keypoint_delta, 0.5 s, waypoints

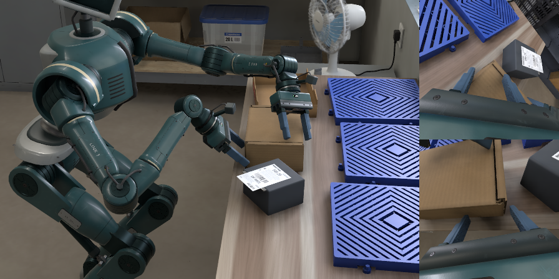R 78 910 1515, 71 71 4, 4 1 -100, 88. L 227 854 1511, 13 67 -73, -86 -29 -42, 62. Base. Camera 948, -1 50 87, 100 2 0

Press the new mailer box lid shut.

R499499502506500489500498498 L501498498504503504496501501 B500500500
